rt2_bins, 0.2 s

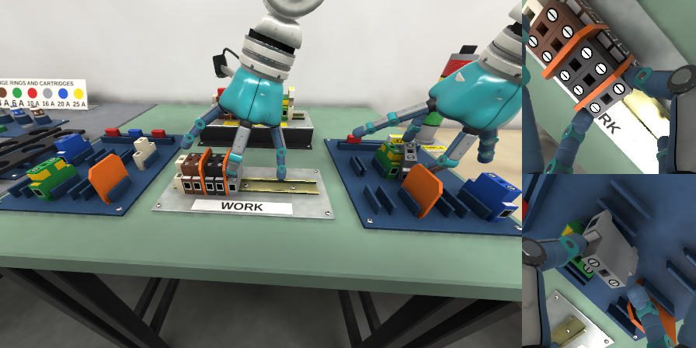R 458 -196 60, 32 13 -94, -95 7 -31, 50, tips 0 -32 123, 96 0 108, 0 32 123, -96 0 108. L 408 83 52, -4 32 -95, 100 6 -2, 40, tips 0 26 122, 76 0 122, 0 -27 123, -76 0 122. Base. Head 7 36. Camera 164 11 206, 80 10 -59, 13 -99 0

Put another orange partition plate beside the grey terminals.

0 129 129 126 128 128 128 180 128 133 128 128 128 128 128 120 128 128 128 128 126 134 147 128 128 128 168 128 128 128 128 128 128 128 128 128 128 128 128 128 128 128 128 128
